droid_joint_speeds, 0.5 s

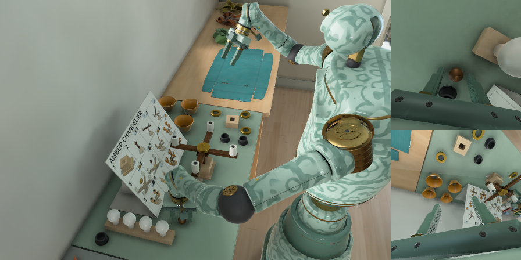R joints 42 52 -2 107 126 -135 33, 482 -366 324, 35 33 -88, -68 73 0, 64. L joints 78 39 -104 77 101 -74 -15, 509 267 24, 0 0 -100, 98 21 0, 49. Torso joints 359. Base. Camera 247 920 1047, 22 -72 -66, -96 -27 -3

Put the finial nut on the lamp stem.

[0.00, 0.00, 0.00, 0.00, 0.00, 0.00, 0.00, 0.42, -0.02, -0.01, 0.00, -0.02, -0.01, 0.02, -0.01, 0.55, 0.000, 0.000, 0.000, 0.000]
